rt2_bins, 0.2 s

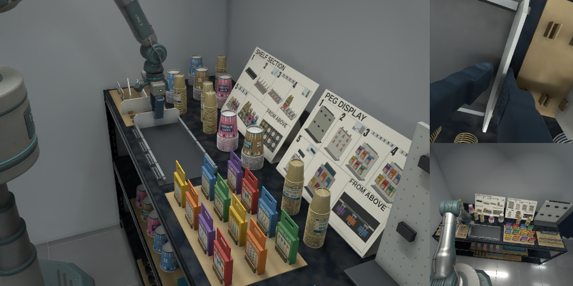R 599 110 44, 0 0 -100, -1 100 0, 13. Base. Camera 254 -1256 746, 34 79 -51, 92 -38 2

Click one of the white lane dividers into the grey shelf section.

0 128 130 144 128 128 128 218 128 128 128
